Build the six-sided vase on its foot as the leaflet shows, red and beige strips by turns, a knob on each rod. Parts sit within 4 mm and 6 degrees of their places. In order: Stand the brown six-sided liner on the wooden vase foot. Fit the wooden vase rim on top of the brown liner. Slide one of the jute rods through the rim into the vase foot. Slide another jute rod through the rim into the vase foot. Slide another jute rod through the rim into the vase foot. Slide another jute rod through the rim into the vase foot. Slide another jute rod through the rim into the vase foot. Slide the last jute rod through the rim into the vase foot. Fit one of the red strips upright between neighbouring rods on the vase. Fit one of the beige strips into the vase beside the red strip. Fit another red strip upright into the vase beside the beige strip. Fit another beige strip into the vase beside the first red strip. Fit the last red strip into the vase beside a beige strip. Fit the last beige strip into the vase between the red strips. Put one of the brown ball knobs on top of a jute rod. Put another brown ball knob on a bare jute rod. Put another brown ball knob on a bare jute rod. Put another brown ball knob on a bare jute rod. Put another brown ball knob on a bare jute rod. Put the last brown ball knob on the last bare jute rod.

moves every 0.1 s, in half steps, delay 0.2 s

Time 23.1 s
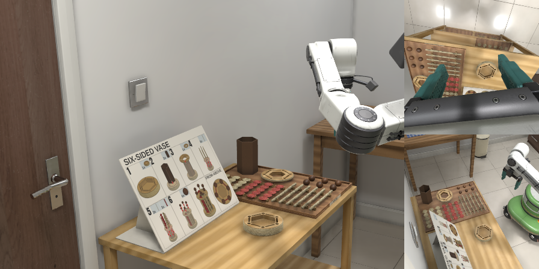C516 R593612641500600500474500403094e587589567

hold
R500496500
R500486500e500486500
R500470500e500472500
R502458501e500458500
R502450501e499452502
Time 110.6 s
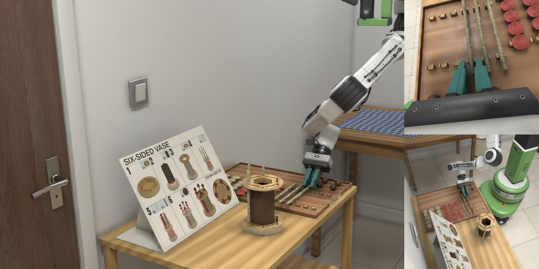C516 R583685711458567438417500556017e609593682

R502498499500500500497
R500500500500500500497
R500500500
R500500500500500500497
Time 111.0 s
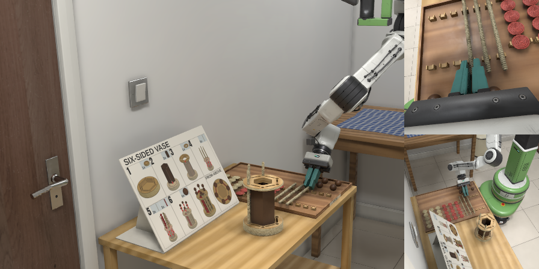C516 R584684711458567438417500556009e609593682

hold
R500496500
R500480500
R499460498503500501500
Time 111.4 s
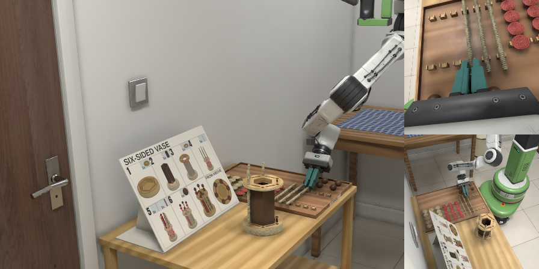C516 R584684711458567438417500556008e609593682

R499444490508492506500
R497438480513484508500
R495446474519478513500
R494460470522476516500
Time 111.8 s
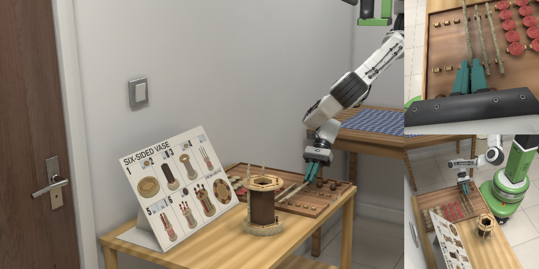C516 R584677710458568439416497555008e609588678

R495466468522474516500
R495466468522474516500
R495466466524474515500
R495468466524474515500
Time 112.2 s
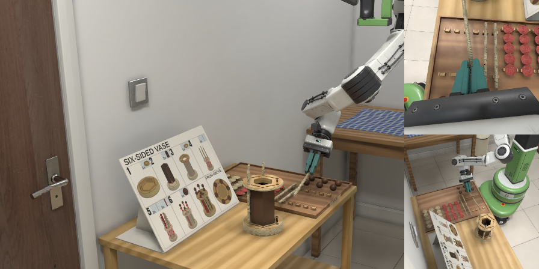C516 R582667704462573444409479535008e618581664

R494466468525474517500
R494466468525474517500
R494466468524472515500
R494466468524474515500
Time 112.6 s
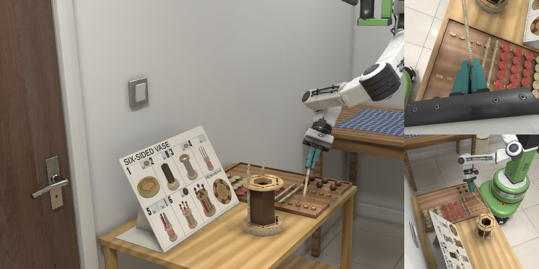C516 R581659697463579451407464512008e630577653

R494466468522474516500
R495466466522474516500
R494466468524474515500
R493466467525474517500
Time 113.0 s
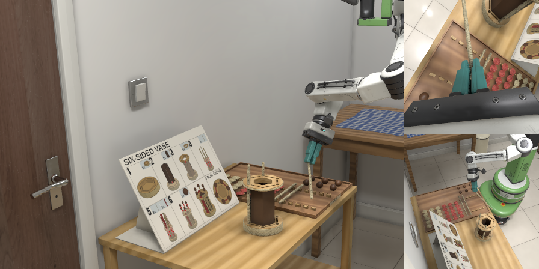C516 R580653691463582456411455489008e640576648

R494466468525474517500
R494466468524474515500
R494466468524474515500
R492466469524472515500
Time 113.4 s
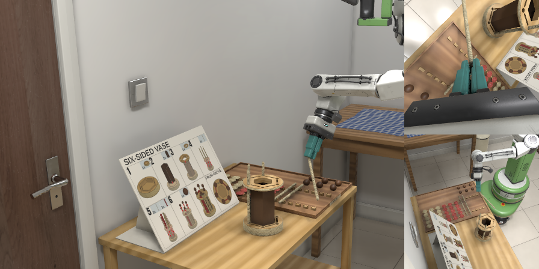C516 R578645683461585465424449461008e657575642

R492464469523472518500
R492466469523474518500
R493466467524474515500
R493464467524474515500
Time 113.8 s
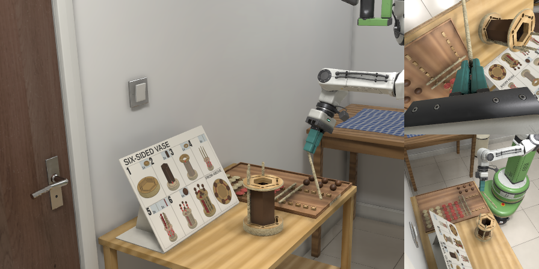C516 R577638677458586471438449440008e665576642

R492464469525474517500
R494464468524474515500
R493464467524474515500
R491464467522474516500
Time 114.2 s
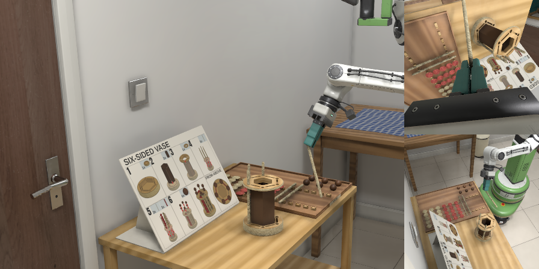C516 R575631670452585478457456421008e675579642

R492464469523474518500
R492464469525474517500
R493464467524474515500
R491464467524474515500
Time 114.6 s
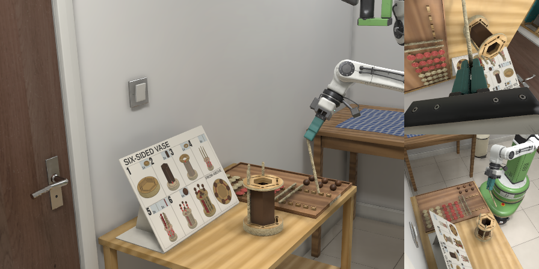C516 R573622662446582484481469407008e683584644

R491464467525472517500
R491464467523474518500
R494466468520476514500
R495470472519478513500
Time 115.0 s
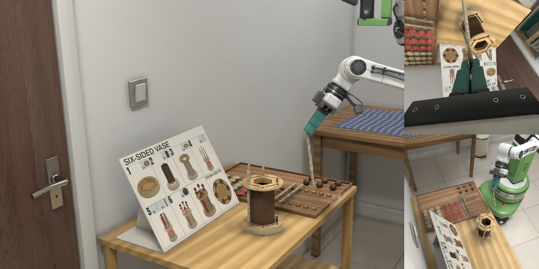C516 R572615656440579487501484401008e686587646

R496480482513486508500e504502501
R496488489508492506500
R498494494503496503500
R499496498501498502500
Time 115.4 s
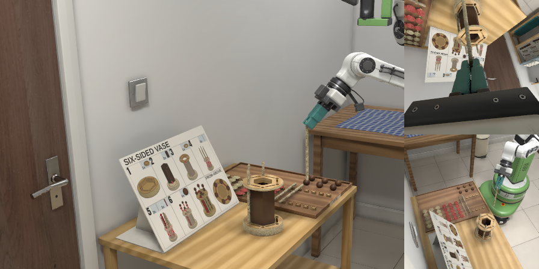C516 R570609650435575488516498401008e687589647

hold
hold
hold
R487492498
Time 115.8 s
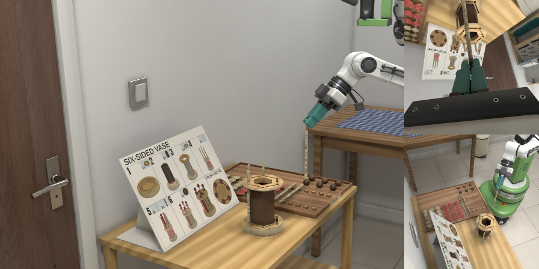C516 R570608650434574487518500402008e687589647

R473484494
R456476488502500499500
R441472482
R428478469
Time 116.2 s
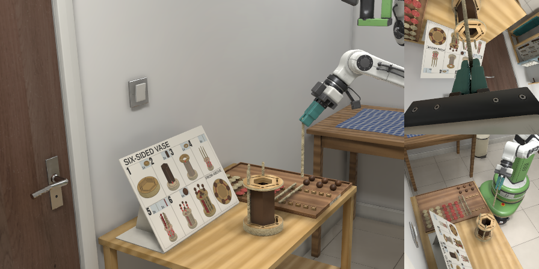C516 R566606649434574488518500402008e684588646

R423488459e431472490
R420496451e432474493
R424502450e434480499
R434504455e442486503
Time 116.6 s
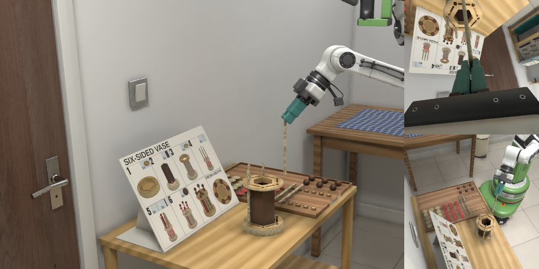C516 R548603640435575488518501402008e667580643

R447504461e451488504
R463504472
R477502482
R490500491
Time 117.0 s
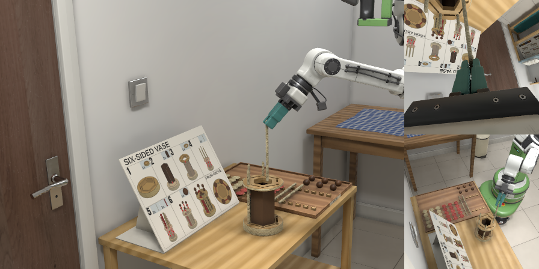C516 R537604632435575488518501402008e656578644

R496500495
hold
hold
hold
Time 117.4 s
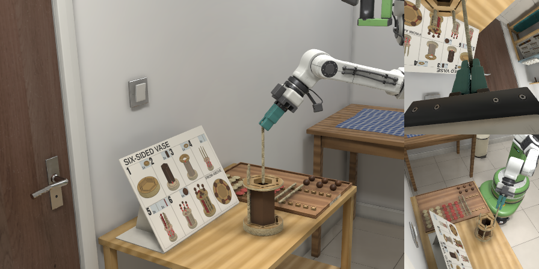C516 R535604631434575488518501402008e654578644

R500506500
R498512501
R498518501
R501520502
R503524501
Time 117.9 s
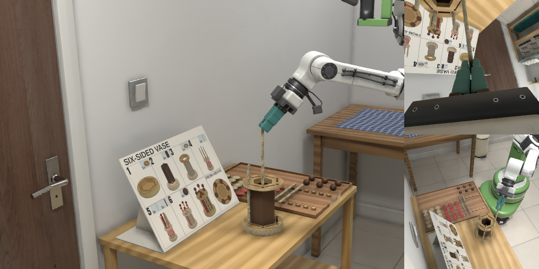C516 R535606631434574488518500402008e654579644

R502530499
R499548498
R500566500e504530513
R501580502e505534515
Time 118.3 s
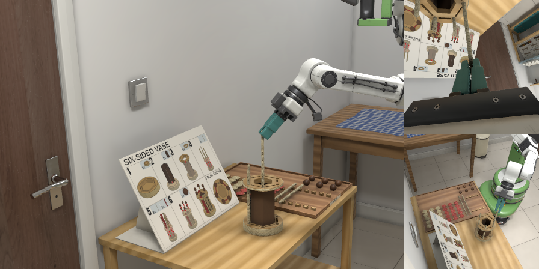C516 R535613631434574488518500402008e655583646

R500584500e504538518
R500580500
R500570500
R502552499
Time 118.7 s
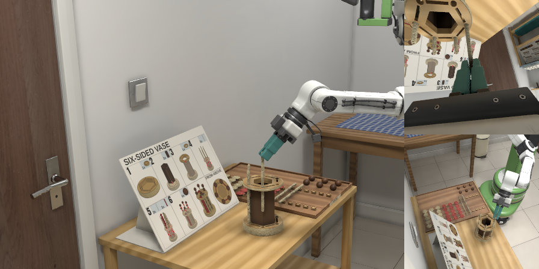C516 R535631631434574488518500402008e655591650

R500536500
R500526500
R501522502
R501518502
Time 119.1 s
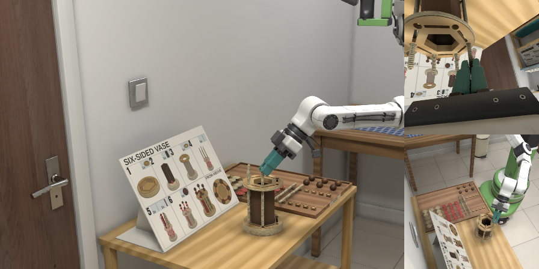C516 R535640631434574488518500402008e655595652

R500514500
R500508500
hold
hold
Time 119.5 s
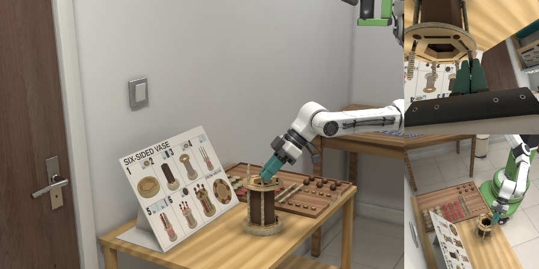C516 R535643631434574488518500402008e655597653

R500500500500500500512
hold
hold
hold
hold
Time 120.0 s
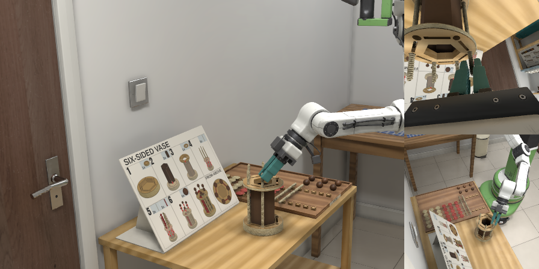C516 R535643631434574488518500402017e655597653

hold
R507492502
R518478504e522492490
R534464512497502499497e535488484
R545454521494506496500
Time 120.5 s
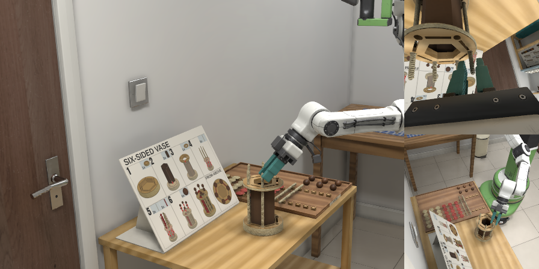C516 R536642631434574488518500402020e655597653

R542462537489514493500
R527480550484522489500
R517496557480526486500
R512500559478528484500
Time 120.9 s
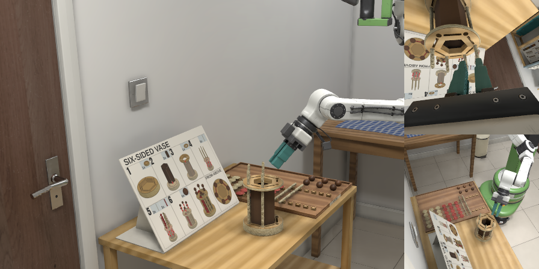C516 R544634638437576488509492401017e664594650

R512502559480528486500e492474488
R511500558480528486500
R513500557478528486500
R513502557478528486500
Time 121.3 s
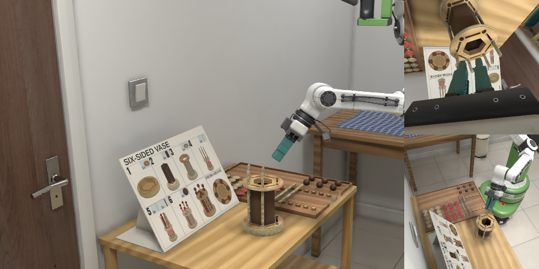C516 R547634651443581488487477404017e663589647

R513502557478528484500
R513500557478526484500
R514502559480526486500
R514504554480528486500
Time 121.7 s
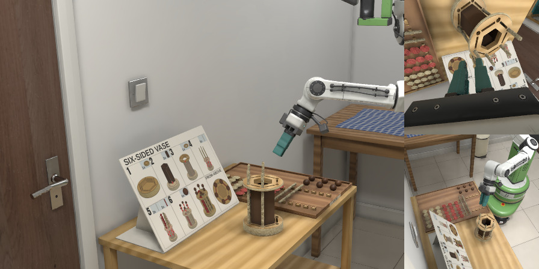C516 R550635663449585485465464414017e659584646

R518510553478528486500e469472496
R519514551478528486500
R522518547478526486500
R524520547478526486500
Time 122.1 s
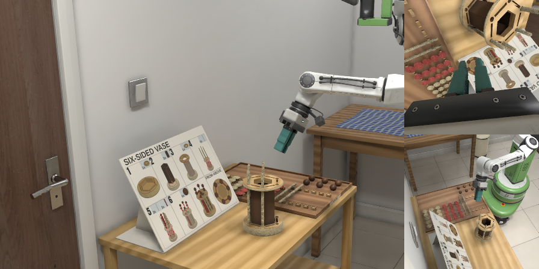C516 R553637675454587482444456429017e653579645

R525524544478526484500
R525526544480528484500
R527528542480528486500
R529528541478526486500
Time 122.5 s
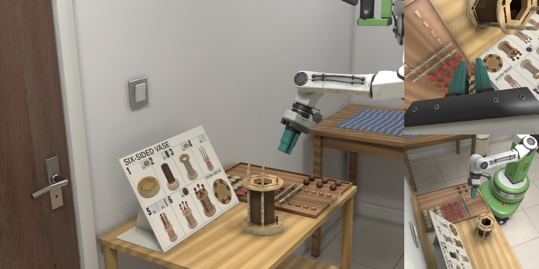C516 R559642684460588476427453450017e646577646

R527528544478526486500
R527530544478528486500
R529530541478528486500
R529528541478526486500
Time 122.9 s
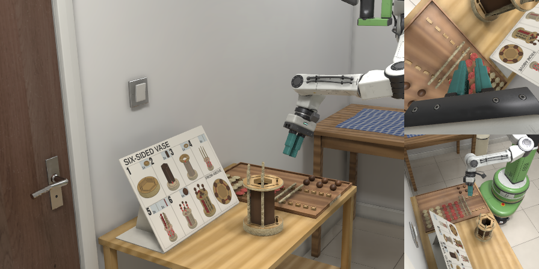C516 R564648693463588470415455473017e638575649

R527528542478526484500
R527528544478528484500
R527526544478528486500
R527526542478526486500
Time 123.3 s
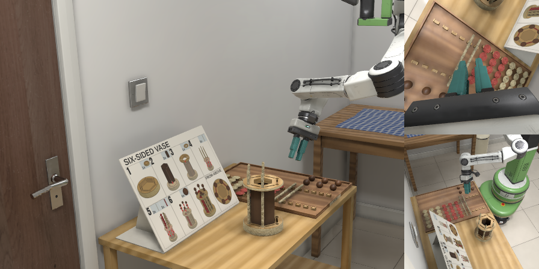C516 R570655702465586463407462499017e627576655

R527528542480526486500
R527528542480526486500
R527528542478526486500
R525528542478528486500
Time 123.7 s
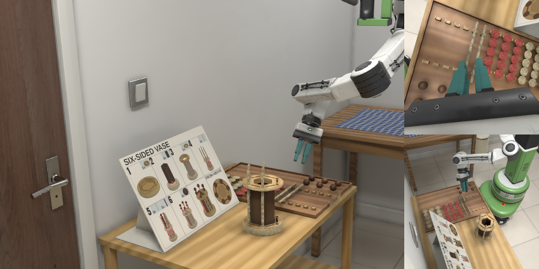C516 R576660711466584457406474522017e617578663

R525528542478528486500
R527528542478526484500
R526534540478524486500
R523542537482522489500
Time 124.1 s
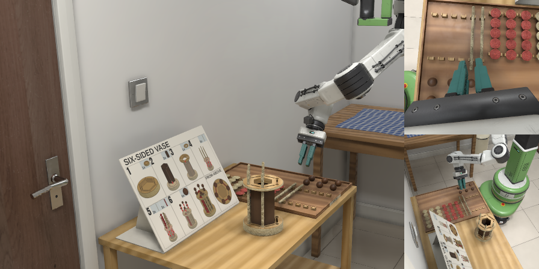C516 R581667720465580450411489544017e607581675

R515542527487518492500
R510536516494510494500
R504524507
hold
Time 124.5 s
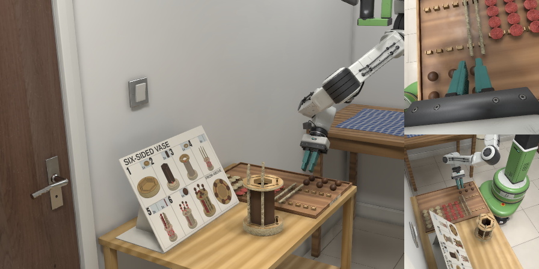C516 R585675726464577447417500556017e603587686

hold
hold
R492504488495500504500
R483508474490500508500
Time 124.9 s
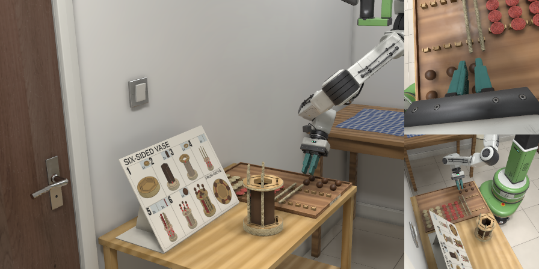C516 R585677726464577447417500556017e603588686

R475514464486502509500
R474518460484502510500
R478520467488500508500
R487522479
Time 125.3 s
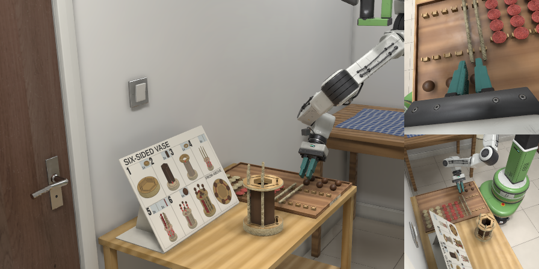C516 R580679719459569440418500557017e603589688

R491522486
R494518489
R496510493
hold
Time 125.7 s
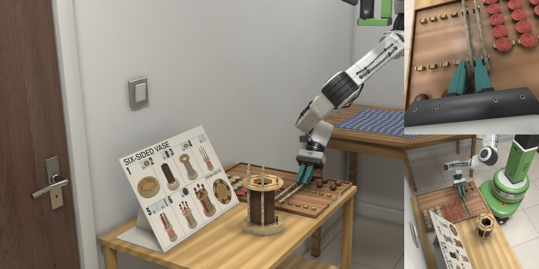C516 R578684715458567439417500556017e604590688

hold
R503498501500500500496
hold
R500500500
hold
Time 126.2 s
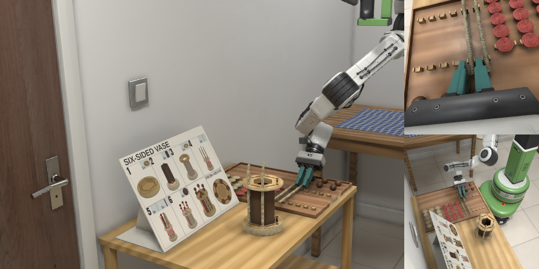C516 R578684715458567439417500556017e604590688

R500500500500500500496
hold
R500498500500500500497
hold
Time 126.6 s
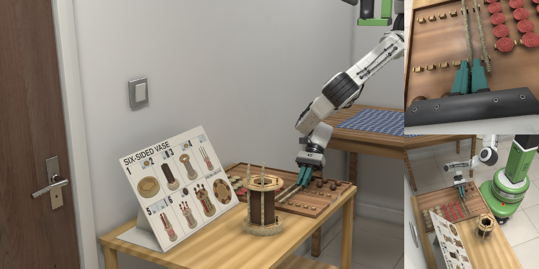C516 R578685715458567439417500556009e604590688

R500496500
R500482500
R499462498501500502500
R499446492506494504500
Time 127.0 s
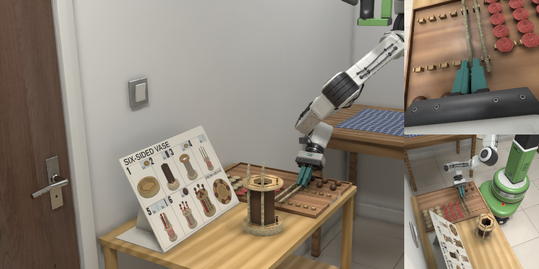C516 R578684715458567439417500556008e603589687

R499440485511486509500
R497448480515478514500
R497462473518474517500
R497468472519474519500
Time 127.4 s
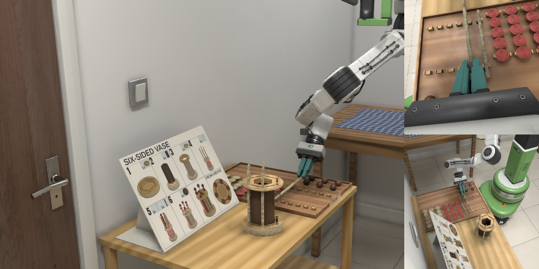C516 R577673713459569440414493551008e605583680

R497468472521474518500
R495470474521474518500
R495470472520474516500
R495470472520474516500
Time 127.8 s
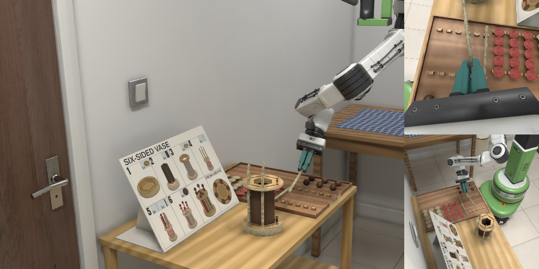C516 R577666707461572443408475530008e612580669

R497468473519474519500
R497470473519474519500
R495470474521474518500
R495468472521474518500
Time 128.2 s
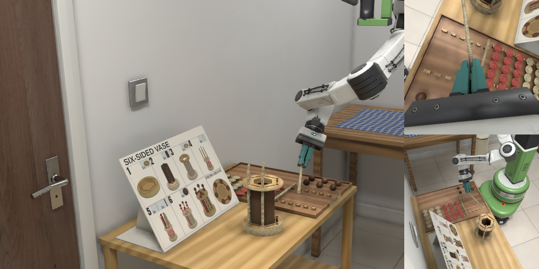C516 R576660702462575446408462510008e619579662

R497468472520474516500
R497470473520474516500e543492471
R495470474521474518500
R495470474519474519500
